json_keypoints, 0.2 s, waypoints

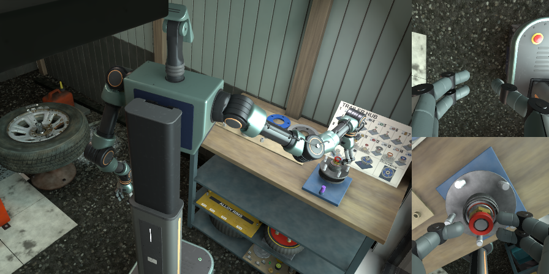R 454 -654 1002, 0 0 -100, -70 -71 0, 39, tips 0 -29 129, 12 27 130, -12 27 131. L 105 330 594, -2 12 -99, -8 -99 -12, 30, tips 0 24 145, 12 -23 147, -12 -23 147. Base. Camera -902 -478 2028, 74 27 -62, 38 -92 6
{"right": {"points": [453.8, -654.3, 1121.6, 474.2, -632.8, 1001.7, 433.1, -674.8, 1001.6], "thumb": [0.0, -28.9, 129.2], "index": [11.5, 27.1, 130.5], "middle": [-11.5, 27.0, 130.6]}, "left": {"points": [106.6, 315.0, 713.0, 102.4, 305.3, 590.9, 106.6, 354.3, 596.9], "thumb": [0.0, 24.0, 145.4], "index": [11.5, -22.7, 146.7], "middle": [-11.5, -22.7, 146.7]}, "base": [0.0, 0.0, 0.000]}

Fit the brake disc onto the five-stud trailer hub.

{"right": {"points": [453.5, -654.2, 1121.4, 474.9, -631.8, 1001.4, 431.7, -675.8, 1001.3], "thumb": [0.0, -30.0, 129.2], "index": [11.5, 29.0, 130.2], "middle": [-11.5, 28.9, 130.3]}, "left": {"points": [106.6, 314.9, 713.0, 102.5, 305.0, 590.9, 106.6, 354.2, 596.9], "thumb": [0.0, 24.3, 145.5], "index": [11.5, -23.0, 146.8], "middle": [-11.5, -23.0, 146.8]}}
